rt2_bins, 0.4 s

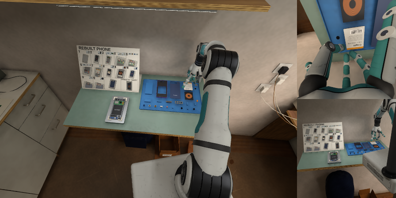R 692 -272 64, -1 1 -100, 97 23 0, 16, tips 0 -17 146, 112 -37 130, 9 12 146, -9 12 146, -111 -36 131. Base. Camera 17 172 817, 60 -10 -80, -17 -99 0

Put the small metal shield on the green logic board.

0 131 103 124 128 128 128 226 128 128 128 128 128 128 128 128 128 128 128 128 128 128 128 128 128 128
